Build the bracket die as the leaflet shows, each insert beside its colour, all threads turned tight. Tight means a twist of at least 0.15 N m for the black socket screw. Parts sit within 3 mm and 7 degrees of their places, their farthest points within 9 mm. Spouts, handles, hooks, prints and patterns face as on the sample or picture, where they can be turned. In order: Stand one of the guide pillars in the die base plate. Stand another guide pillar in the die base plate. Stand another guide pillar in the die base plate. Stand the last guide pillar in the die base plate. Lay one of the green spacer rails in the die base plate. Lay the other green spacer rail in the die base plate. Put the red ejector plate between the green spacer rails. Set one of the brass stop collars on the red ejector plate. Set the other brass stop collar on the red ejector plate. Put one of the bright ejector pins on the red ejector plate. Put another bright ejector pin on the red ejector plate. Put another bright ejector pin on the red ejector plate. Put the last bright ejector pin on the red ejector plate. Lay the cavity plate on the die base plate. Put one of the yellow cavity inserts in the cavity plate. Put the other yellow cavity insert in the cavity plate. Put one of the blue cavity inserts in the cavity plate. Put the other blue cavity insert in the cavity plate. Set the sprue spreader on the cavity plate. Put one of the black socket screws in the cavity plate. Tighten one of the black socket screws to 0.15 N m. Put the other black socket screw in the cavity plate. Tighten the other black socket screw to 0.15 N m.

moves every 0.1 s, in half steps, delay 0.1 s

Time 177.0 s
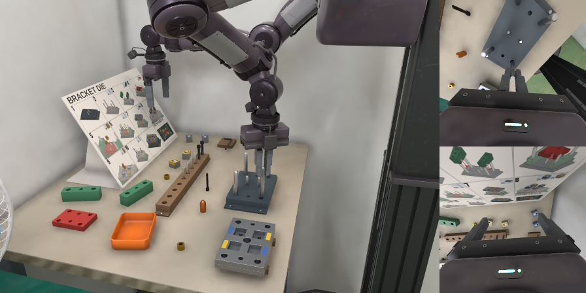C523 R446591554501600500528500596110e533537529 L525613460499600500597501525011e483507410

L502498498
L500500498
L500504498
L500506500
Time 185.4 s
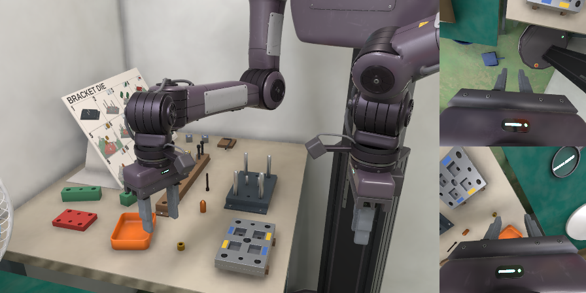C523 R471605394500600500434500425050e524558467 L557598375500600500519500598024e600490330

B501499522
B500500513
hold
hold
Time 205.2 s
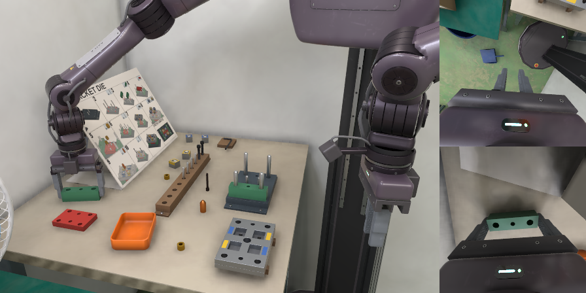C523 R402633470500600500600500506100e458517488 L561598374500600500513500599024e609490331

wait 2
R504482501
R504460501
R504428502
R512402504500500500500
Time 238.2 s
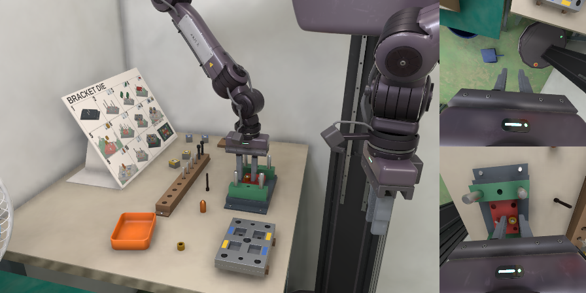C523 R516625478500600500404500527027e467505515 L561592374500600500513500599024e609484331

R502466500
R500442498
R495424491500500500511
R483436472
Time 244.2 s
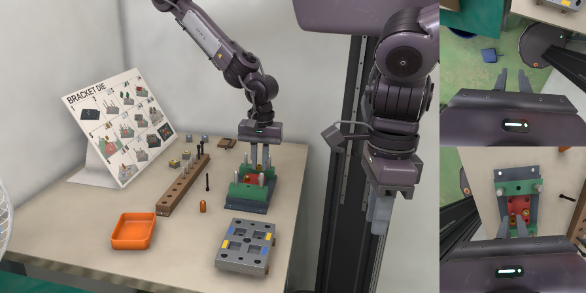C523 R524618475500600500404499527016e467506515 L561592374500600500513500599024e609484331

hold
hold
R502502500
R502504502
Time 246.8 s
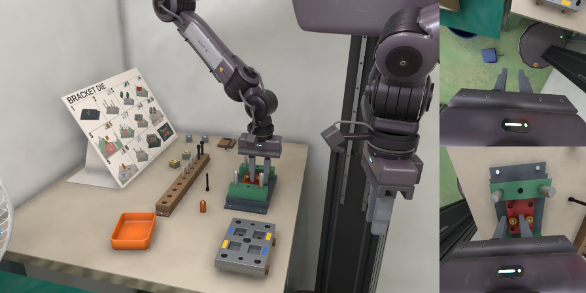C523 R524626475500600500404500527026e469511514 L561592374500600500513500599024e609484331

R500470502500500500496
R489452505
R472440511
R449452520
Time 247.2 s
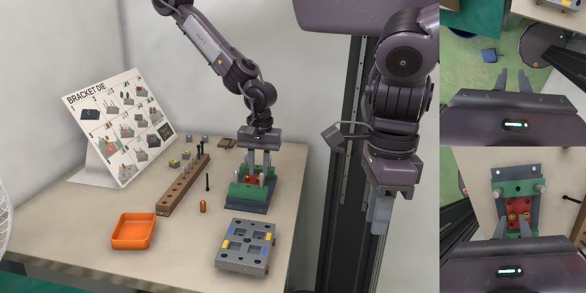C523 R523619476500600500404500527026e467505516 L561592374500600500513500599024e609484331

R430472529
R421486534
R415492535
R413494535
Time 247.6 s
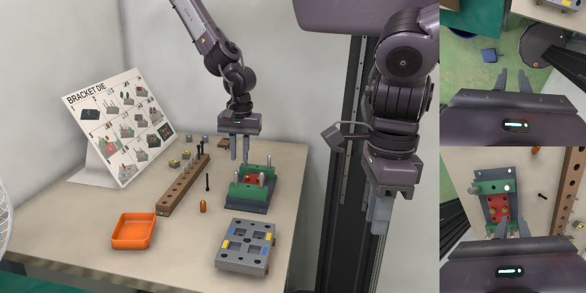C523 R508612481500600500404500527022e465488520 L561592374500600500513500599024e609484331

R413494535
R413494535
R415494533500498500500
R423500530
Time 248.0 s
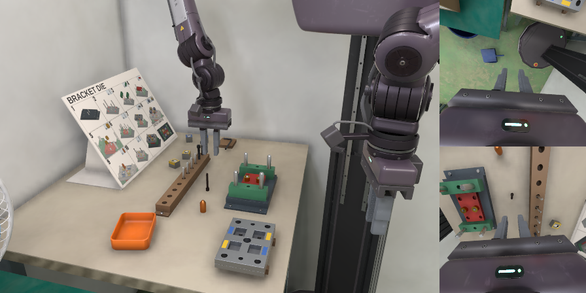C523 R488610489500600500404500527022e466475522 L561592374500600500513500599024e609484331

R436508526
R459518517
R483522508
R498514504
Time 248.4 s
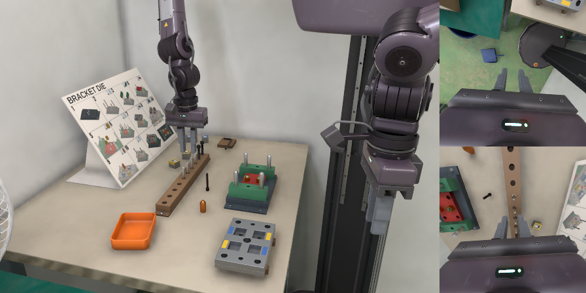C523 R474612494500600500404500527022e466472522 L561592374500600500513500599024e609484331

hold
hold
hold
R502508498
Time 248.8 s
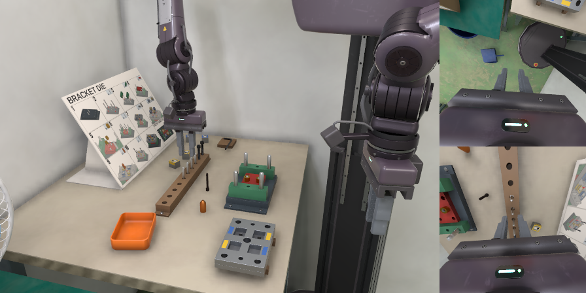C523 R473614495500600500404500527022e466474522 L561592374500600500513500599024e609484331

R502518498
R502528498
R502532500
R502528500
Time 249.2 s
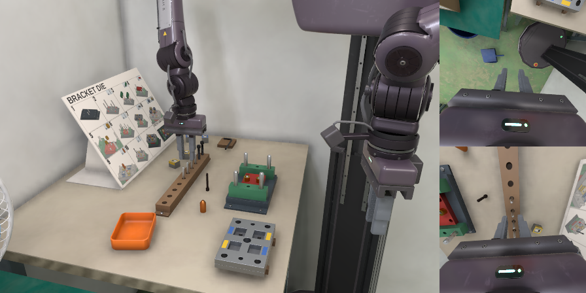C523 R473618494500600500404500527022e465478521 L561592374500600500513500599024e609484331

R502520500500500500478
R502512500
R502506500
hold
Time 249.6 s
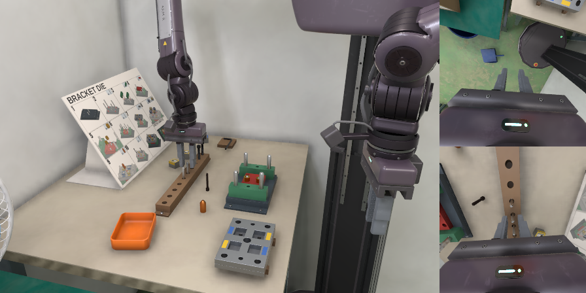C523 R473623494500600500404500526022e465483521 L561592374500600500513500599024e609484331

hold
hold
R502482500
R504462501
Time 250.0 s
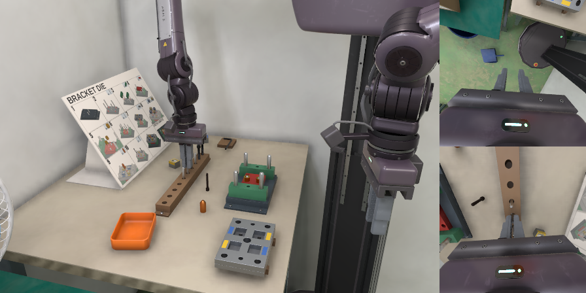C523 R473624494500600500404500527005e465483520 L561592374500600500513500599024e609484331

R506434499
R515418494e518426518
R537430483
R560458469
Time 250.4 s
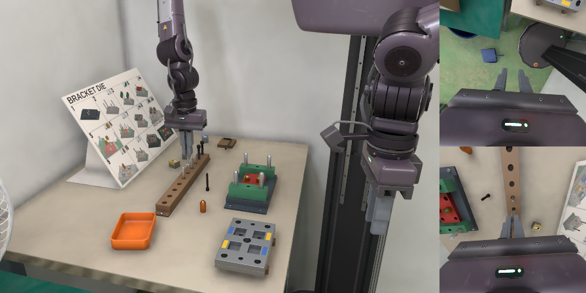C523 R474611494500600500404500527005e467471523 L561592374500600500513500599024e609484331

R580486460
R589502453
R595508450
R595510452
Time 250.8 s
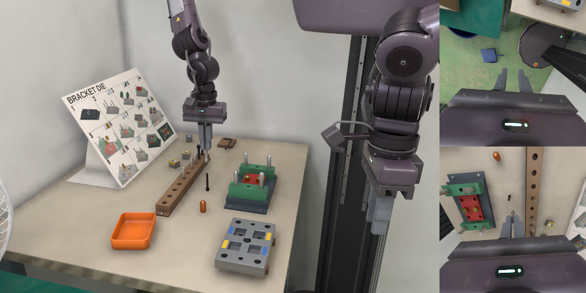C523 R490606485500600500404500527005e466473523 L561592374500600500513500599024e609484331

R597510452500502500500
R595510452
R589514453
R578518460
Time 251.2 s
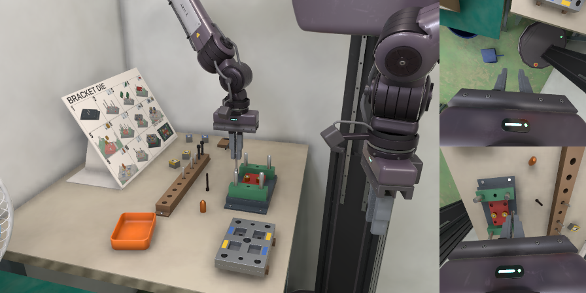C523 R511609474500600500404500527005e464491518 L561592374500600500513500599024e609484331

R554526473
R528528487
R512518498
R504506502498500500500
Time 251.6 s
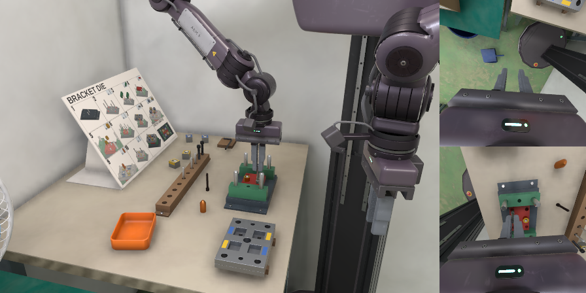C523 R523614468500600501404500527005e466507513 L561592374500600500513500599024e609484331

R502500502
hold
hold
R500500502
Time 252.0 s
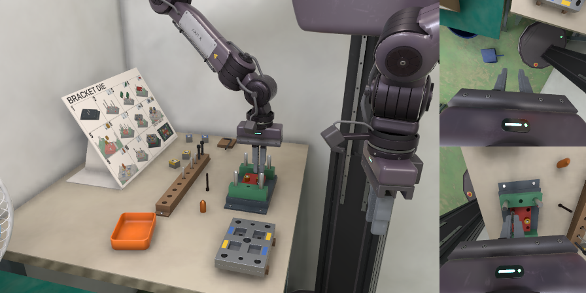C523 R523615468500600500404500527005e466507513 L561592374500600500513500599024e609484331

R500502502
R500506502
R502508502
R502508502
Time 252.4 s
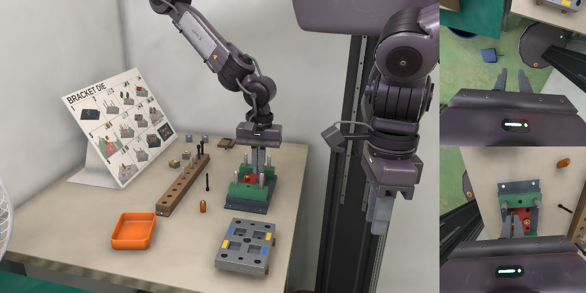C523 R522616468500600500404500527005e466507513 L561592374500600500513500599024e609484331

R502510500
R502512500
R502510500
R502506502
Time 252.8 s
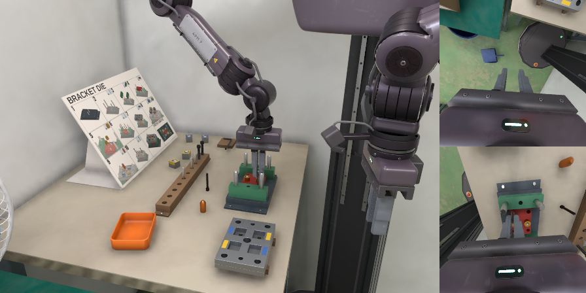C523 R523618468500600500404501527005e467508513 L561592374500600500513500599024e609484331

hold
hold
R502508502
R502514502
hold
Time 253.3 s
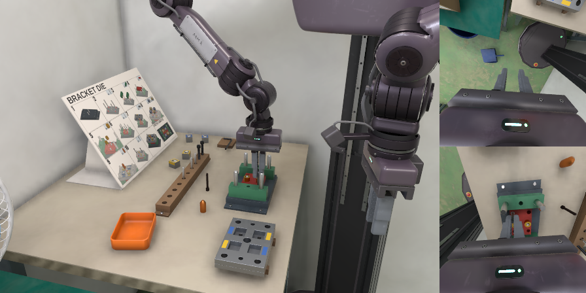C523 R523619468500600500404500527005e467509513 L561592374500600500513500599024e609484331

hold
R502508502
R502504502
hold
hold
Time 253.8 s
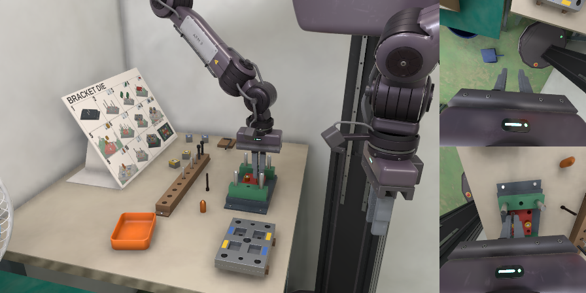C523 R523619468500600500404500527005e467509513 L561592374500600500513500599024e609485331

R502502502500500500514
R502498500
hold
R502498500
R502498500
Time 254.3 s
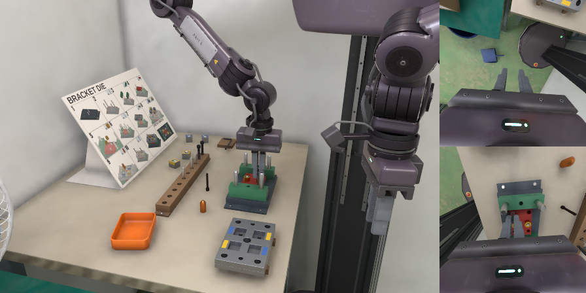C523 R523619468500600500404500527010e467509513 L561592374500600500513500599024e609484331

R502494500
R502484502
R500470502500500500504
R489452507
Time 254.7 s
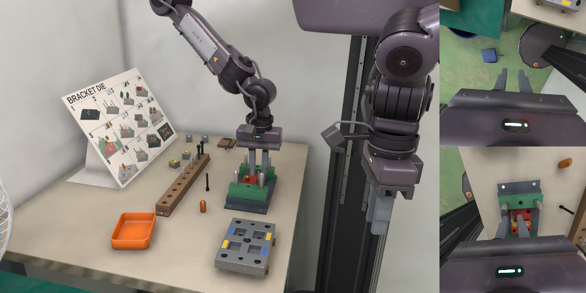C523 R523616468500600500404500527023e467508513 L561592374500600500513500599024e609484331

R472444513
R449462522
R430484529
R417498532
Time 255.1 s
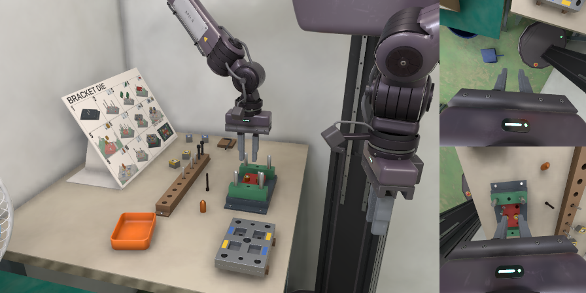C523 R514607471500600500404501528023e465496517 L561592374500600500513500599024e609484331

R413504533
R411506535
R411506535
R413504533500498502500
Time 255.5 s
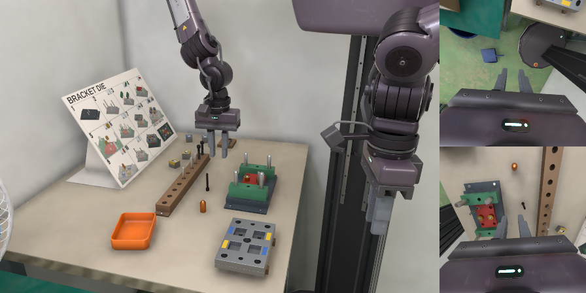C523 R494608478501600500404501527023e465481521 L561592374500600500513500599024e609484331

R413506533
R419512530
R432518526
R458522517
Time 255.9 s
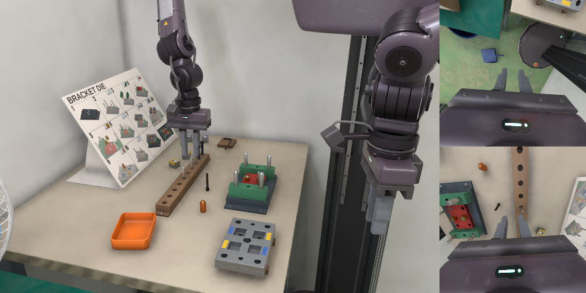C523 R475610485500600499404500527023e466474522 L561592374500600500513500599024e609484331

R483524508
R498516504
hold
R502498500
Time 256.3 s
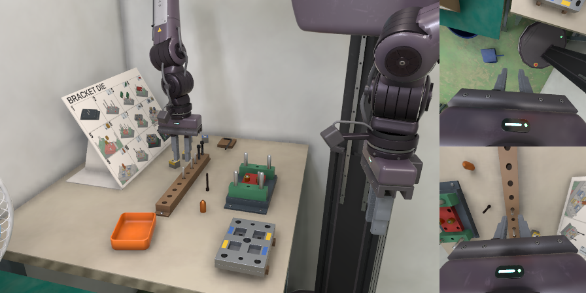C523 R470614487500600500404500527023e465477521 L561592374500600500513500599024e609484331

hold
R502500500
R502506500
R504516499
R504526499
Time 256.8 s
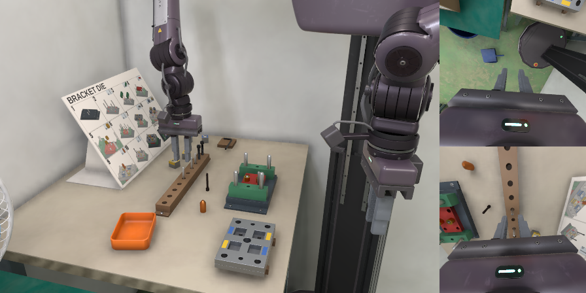C523 R470615486500600500404500527023e465478521 L561592374500600500513500599024e609484331

R504532499
R502530500
R502522500502500500478
R504512501
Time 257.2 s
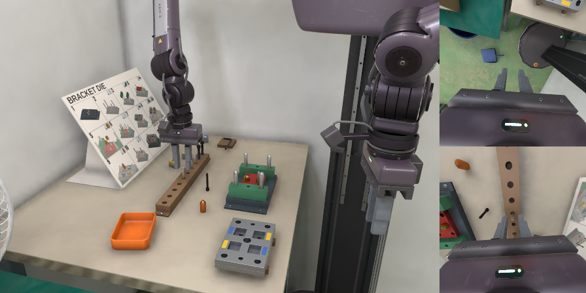C523 R470622486500600500404500527023e464484520 L561592374500600500513500599024e609484331

R502504500
hold
R502500500
hold
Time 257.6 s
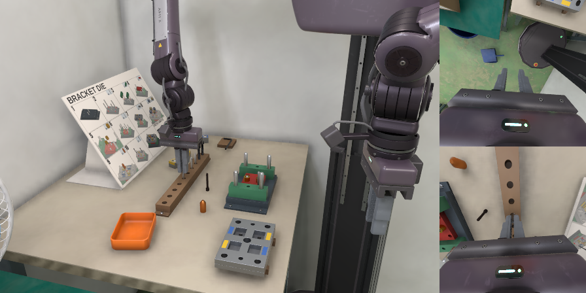C523 R470623486500600500404500527005e464486519 L561592374500600500513500599024e609484331

hold
R502482500
R504462501
R508436499
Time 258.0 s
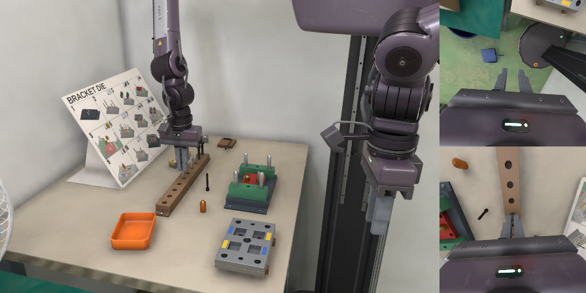C523 R470621486500600500404500527005e464484520 L561592374500600500513500599024e609484331

R519420494
R542436487
R565468478
R584492471
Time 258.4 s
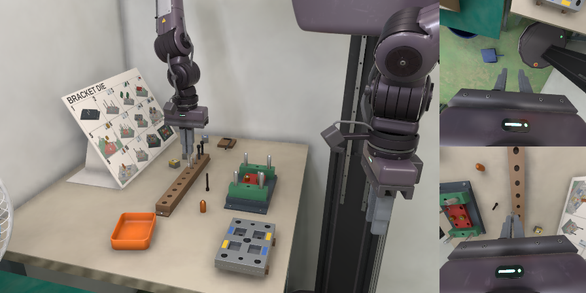C523 R477607484500600500404500527005e466473522 L561592374500600500513500599024e609484331

R595504466
R602508463
R601508465
R595512468500502500500
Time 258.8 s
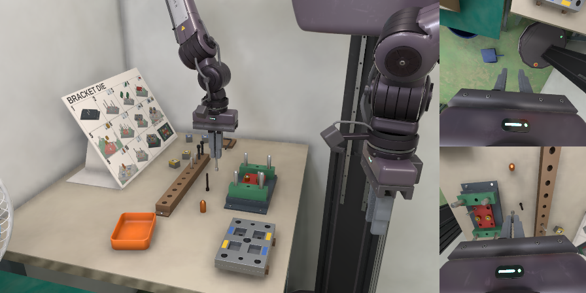C523 R497608476500600501404500527005e465481521 L561592374500600500513500599024e609484331

R580516472e497572475
R555524483
R526528489
R512520500
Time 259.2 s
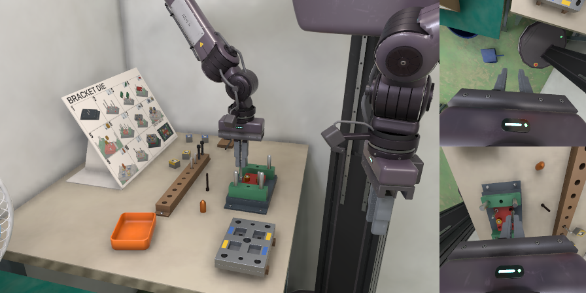C523 R512613471500600501404500528005e464496516 L561592374500600500513500599024e609484331

hold
hold
hold
R502500498
R502502498
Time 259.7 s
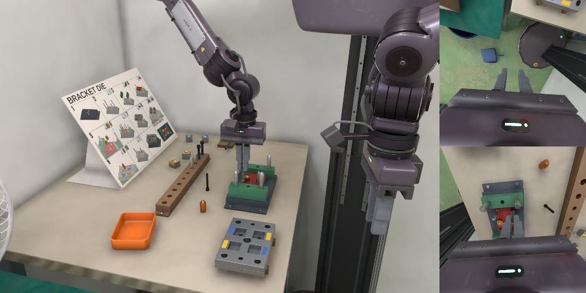C523 R512615471500600501404500528005e464499515 L561592374500600500513500599024e609484331

R502504498
R502506500
R502508500
R502510502
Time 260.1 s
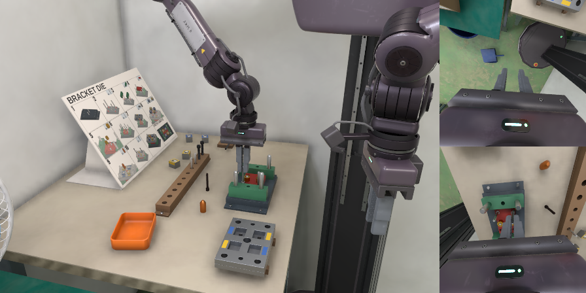C523 R513616471500600500404500528005e464500515 L561592374500600500513500599024e609484331

R504512502
R504510501
R502506500
hold
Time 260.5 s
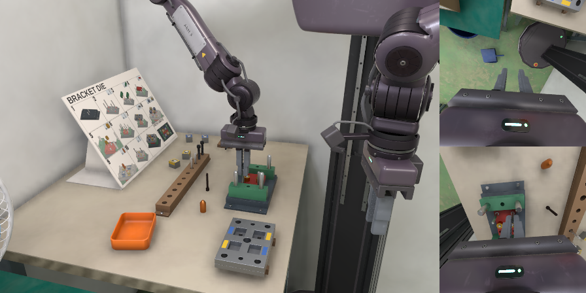C523 R513618471500600501404500528005e465502514 L561592374500600500513500599024e609484331

hold
R502498500500500502514
hold
hold
R502498500
